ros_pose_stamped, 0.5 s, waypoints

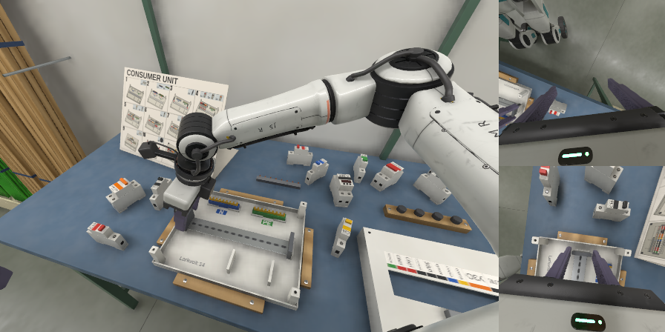R 475 35 48, 17 25 -95, 83 -55 0, 53. L 359 353 163, 0 0 -100, 0 100 0, 128. Base. Camera 149 -25 473, 71 -23 -66, -30 -95 0
right_pose: {position: {x: 0.4752, y: 0.0350, z: 0.0475}, orientation: {x: -0.870, y: -0.469, z: -0.134, w: 0.071}}
right_gripper: {position: 0.0529}
left_pose: {position: {x: 0.3594, y: 0.3533, z: 0.1632}, orientation: {x: 0.000, y: 1.000, z: 0.000, w: 0.000}}
left_gripper: {position: 0.1280}
base: {forward: 0.0000, left: 0.0000, turn_left: 0.000}

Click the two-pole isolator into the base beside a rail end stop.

right_pose: {position: {x: 0.4759, y: 0.0305, z: 0.0655}, orientation: {x: -0.871, y: -0.468, z: -0.130, w: 0.073}}
right_gripper: {position: 0.0578}
left_pose: {position: {x: 0.3589, y: 0.3537, z: 0.1640}, orientation: {x: 0.000, y: 1.000, z: 0.000, w: 0.000}}
